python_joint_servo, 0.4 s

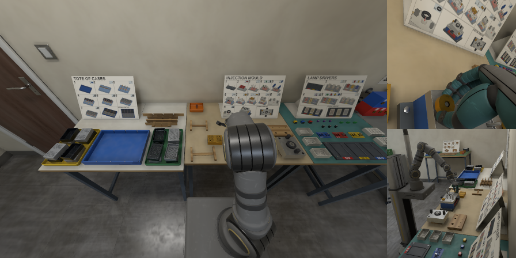R joints -39 20 -46 118 -26 21 66, 492 -77 93, 0 2 -100, 71 -70 -1, 19, tips 12 24 104, 21 56 105, 5 55 105. Torso joints 555. Base. Head 0 48. Camera 18 159 675, 67 0 -74, 0 -100 0
arm.servo_j([-0.681, 0.356, -0.800, 2.067, -0.452, 0.369, 1.150])
arm.gripper.move(0.019)
arm.move_thumb(0.012, 0.024, 0.104)
arm.move_index(0.021, 0.056, 0.105)
arm.move_middle(0.005, 0.055, 0.105)
torso.move(0.555)
base.move(0.000, 0.000, 0.000)
head.move(0.000, 0.837)

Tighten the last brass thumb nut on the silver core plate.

arm.servo_j([-0.678, 0.768, -0.861, 1.573, -0.081, 1.142, 1.796])
arm.gripper.move(0.004)
arm.move_thumb(0.015, 0.043, 0.098)
arm.move_index(0.019, 0.046, 0.102)
arm.move_middle(0.005, 0.048, 0.102)
head.move(0.002, 0.839)
